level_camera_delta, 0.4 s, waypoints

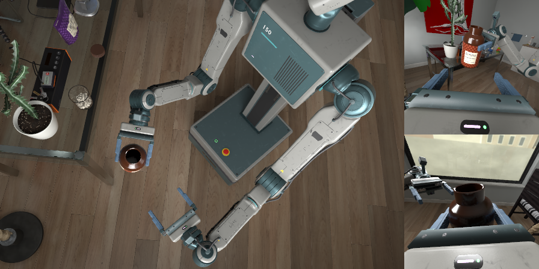R -125 994 226, -12 25 -96, -98 -16 8, 89. L -7 1037 93, -61 13 78, 78 -8 63, 110. Camera 1987, 10 94 31, 99 -11 0

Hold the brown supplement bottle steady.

R523493465484491483490 L467511524498507510500
